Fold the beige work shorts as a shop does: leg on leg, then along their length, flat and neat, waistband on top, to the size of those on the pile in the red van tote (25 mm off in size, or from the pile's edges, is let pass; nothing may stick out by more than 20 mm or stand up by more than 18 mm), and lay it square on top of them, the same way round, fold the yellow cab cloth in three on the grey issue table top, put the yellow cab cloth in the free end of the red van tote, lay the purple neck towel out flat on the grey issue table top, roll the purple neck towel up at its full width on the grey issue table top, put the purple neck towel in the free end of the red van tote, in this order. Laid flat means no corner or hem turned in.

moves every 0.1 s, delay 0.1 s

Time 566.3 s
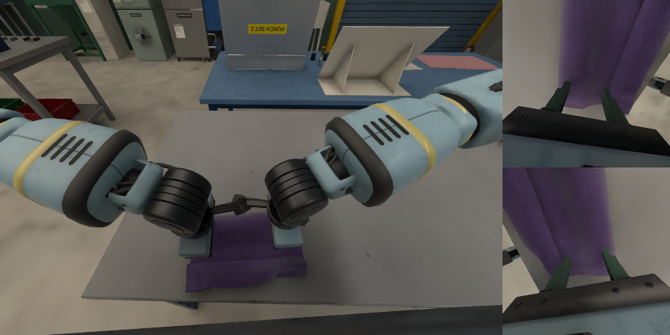C548 R514606296499599515496485599058e584521298 L474606293499599515504515401057e402526290 E497548

R500507500 L500508501
R500508501 L500509501
R500510501 L500509501
R500510500 L500510501e503502502
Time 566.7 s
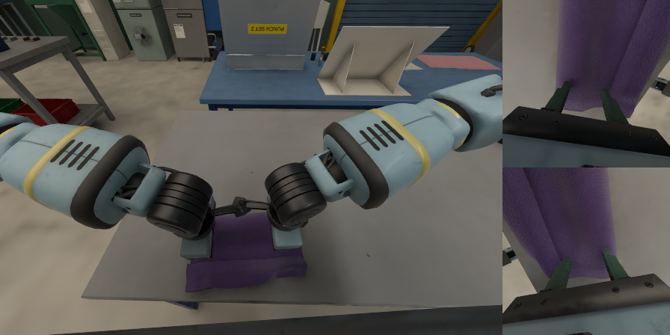C548 R514608296499599515496485599058e584522298 L474609293499599515504515401057e403528291 E497548

R499509500 L500510501e503503501
R500509501 L500509501
R500507501 L500507501
R500508500 L500508500
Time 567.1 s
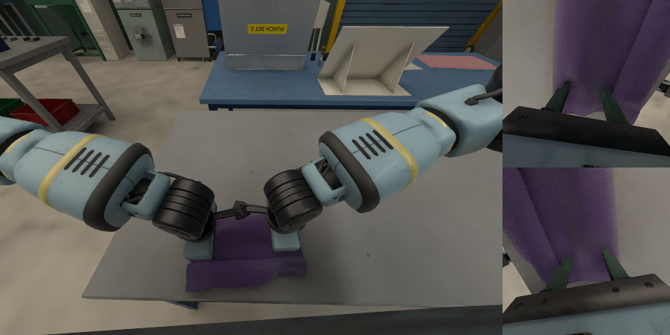C548 R514613297499599515497485599058e583525299 L474613294499599515504515401057e404530292 E497548

L500504501
hold
hold
R500499501 L499500500
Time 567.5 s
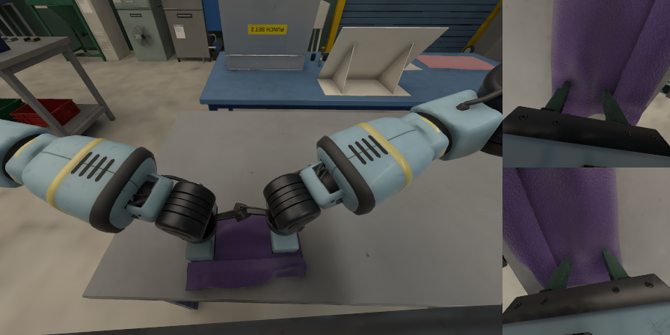C548 R514614297499599515496485599058e583527300 L474614294500599515504515401057e404531292 E497548

R500497501 L499497500
R500495501 L499495501
R500494501 L500494502
R500495503 L500495503
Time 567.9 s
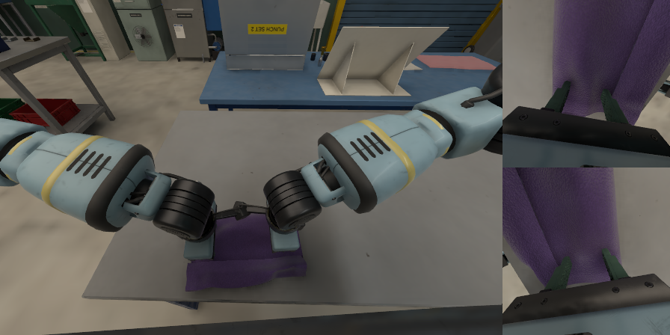C548 R514612297499599515496485599058e583526299 L474613294499599515504515401057e403530291 E497548

R500498504 L500498504
R500500505 L500500505
R500501505 L500501505
R500503503 L500503503
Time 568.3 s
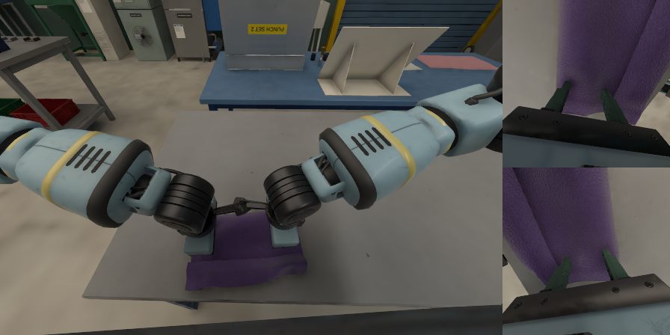C548 R514612299499599515496485599058e584525299 L474612296499599515504515401057e403530291 E497548

R500505501 L500505501
R500506500 L500506500
R500506500 L500506500
R500505500
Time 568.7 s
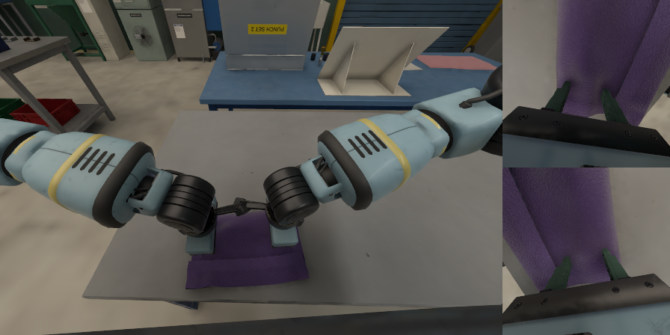C548 R514614299499599515496485599058e584526299 L474614296499599515504515401057e403531292 E497548

hold
hold
R500501501500500500493 L500502501500500500493
L500502501501500500500
L499502500501500500493
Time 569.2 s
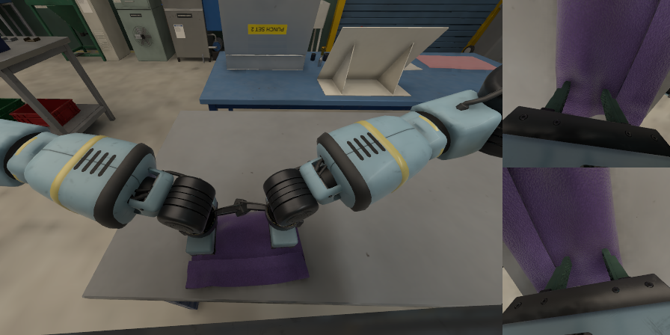C548 R514614300499599515496484599056e583527299 L474614296500599515504515401054e403531292 E497548

R501502500501500500493 L499502500501500500493
L499502500501500500493
R500502499500500499493 L500502500501500501493
R500502499500500499500 L500502500500500501493
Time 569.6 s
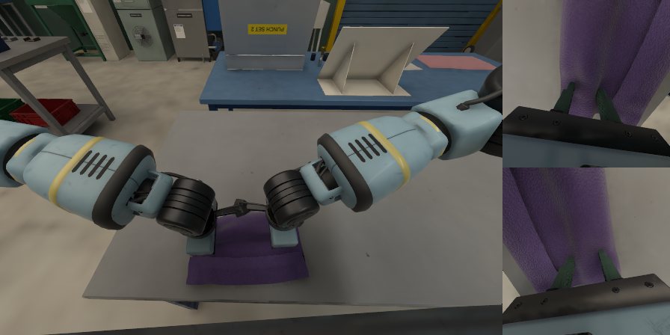C548 R514614300499598517496483598044e583527299 L474614297500598518504518402041e403531292 E497548

R500502500501500500493 L499501500500500500493
L499501500501500500500
R501502500500500500493 L499502499501500500493
R501502500500500500500
